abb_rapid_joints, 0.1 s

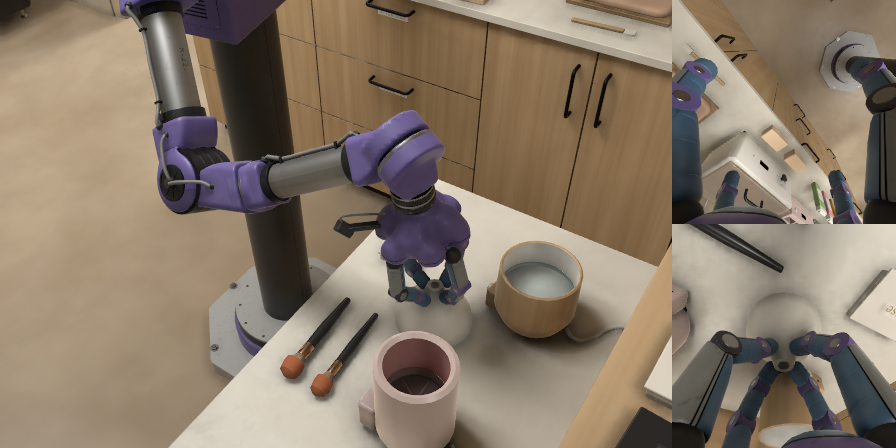R joints 25 33 95 92 -141 -8, 608 -442 75, 17 7 -98, 39 91 13, 26, tips 0 -23 178, 23 0 178, 0 22 178, -22 0 178. L joints -1 137 118 -70 81 -93, 444 406 319, 0 0 -100, 0 -100 0, 195, tips 0 110 179, 110 0 179, 0 -110 179, -110 0 179. Camera 846 -1132 916, -36 62 -69, 89 45 -6
T_ROB_R: MoveAbsJ [25.1,32.9,94.9,92.3,-140.6,-7.7], vmax, fine, tool0;
T_ROB_R: g_MoveTo 25.7;
T_ROB_R: Set_thumb [0.0,-23.4,178.1];
T_ROB_R: Set_index [23.0,0.0,178.0];
T_ROB_R: Set_middle [-0.3,21.9,177.7];
T_ROB_R: Set_ring [-22.0,0.0,177.7];
T_ROB_L: MoveAbsJ [-1.4,137.2,117.7,-70.0,81.3,-93.4], vmax, fine, tool0;
T_ROB_L: g_MoveTo 195.4;
T_ROB_L: Set_thumb [0.0,109.8,178.8];
T_ROB_L: Set_index [109.9,0.0,178.8];
T_ROB_L: Set_middle [0.0,-109.9,178.8];
T_ROB_L: Set_ring [-109.9,0.0,178.8];

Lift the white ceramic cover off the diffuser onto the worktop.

T_ROB_R: MoveAbsJ [25.1,33.1,95.0,92.5,-140.6,-7.6], vmax, fine, tool0;
T_ROB_R: g_MoveTo 12.5;
T_ROB_R: Set_thumb [0.0,-23.4,179.1];
T_ROB_R: Set_index [22.0,0.0,178.0];
T_ROB_R: Set_middle [-0.3,20.9,177.7];
T_ROB_R: Set_ring [-21.0,0.0,177.7];
